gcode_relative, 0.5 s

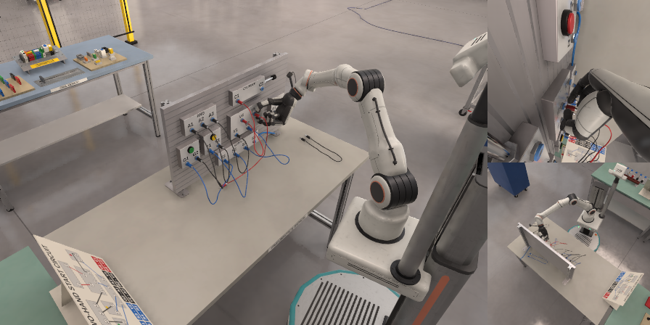R 728 -265 244, 68 73 -9, -3 -9 -100, 6, tips 24 47 155, 25 87 157, 9 63 99, -14 57 88, -31 57 79. Base. Camera 43 970 1093, 40 -67 -63, -85 -52 1

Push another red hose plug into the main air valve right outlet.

G91 G1 X-18.9 Y4.0 Z-0.6 A0.0 B0.0 C0.0 S0.4
M100 (thumb) 0.6 5.8 0.0
M100 (index) 0.4 -6.4 -0.6
M100 (middle) 0.0 -0.5 3.1
M100 (ring) 0.6 -0.6 2.6
M100 (little) 0.6 0.2 1.5
